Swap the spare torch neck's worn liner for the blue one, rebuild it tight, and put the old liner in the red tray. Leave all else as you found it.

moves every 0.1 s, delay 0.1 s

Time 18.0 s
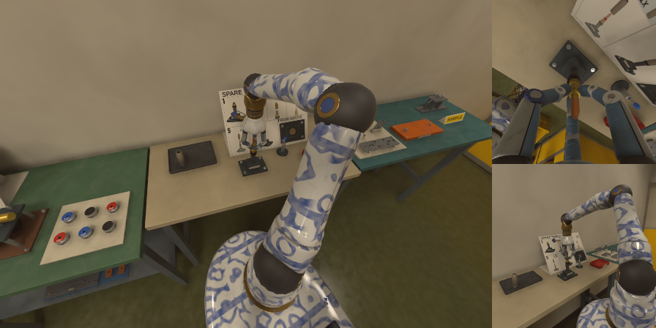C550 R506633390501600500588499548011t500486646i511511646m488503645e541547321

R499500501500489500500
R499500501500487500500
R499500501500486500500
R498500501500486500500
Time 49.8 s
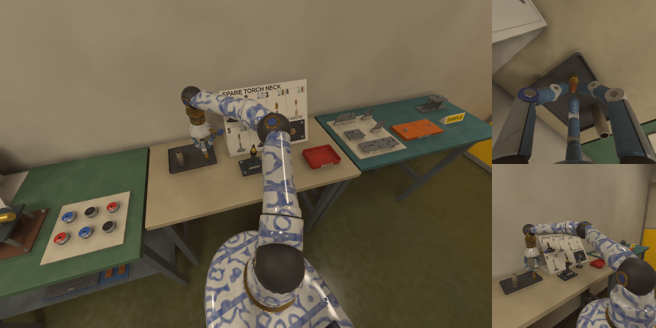C550 R456641401500600500427500432022t500480646i516509646m483509646e523582354

R553474489t500499501e547481485
R558479487i501501500e551483481
R559482487e549486477
R560482487i501501500e547488474
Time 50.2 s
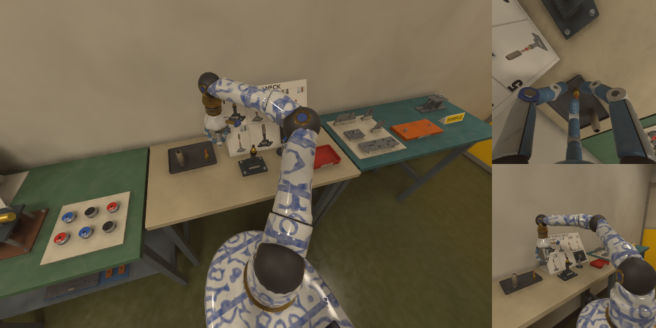C550 R480631395500600501427501432025t500479647i518510646m482510646e544574346

R558482488e543490473
R554484488e538492473
R544488490e528495478
R530491493
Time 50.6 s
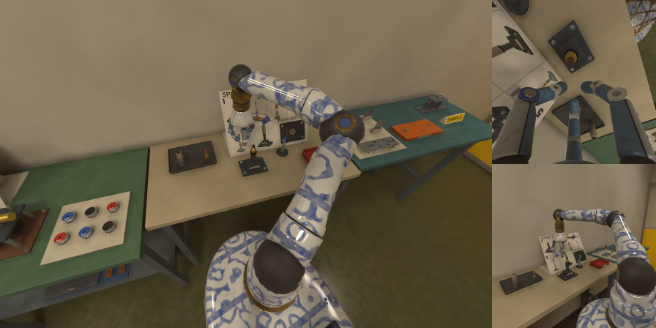C550 R500625391500600501427501432025t500479647i518510646m482510646e560570334

R515495497499500500500
hold
hold
hold
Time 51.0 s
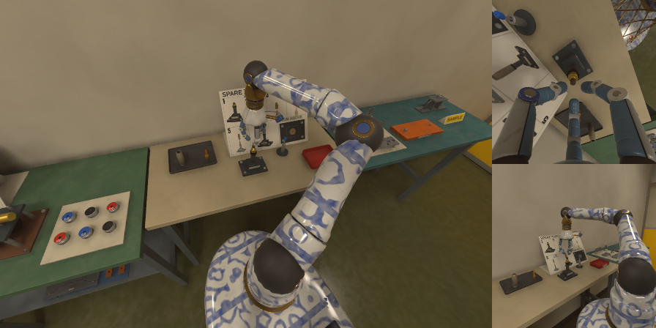C550 R506623390500600500427500432025t500479647i518510646m482510646e563570332

R501510500t500502499i498499499m502499499
R501520501t500506498i493496497m507496497
R500521501t500502499i499499499m502499499
R500518500t500505498i494497498m506496497
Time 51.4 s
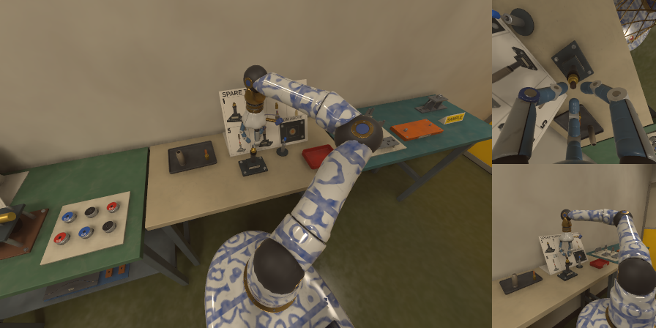C550 R506630390501600500427500432017t500483645i514508644m486508645e564572333

R500511500t500497501i502502502m497502502
hold
hold
hold
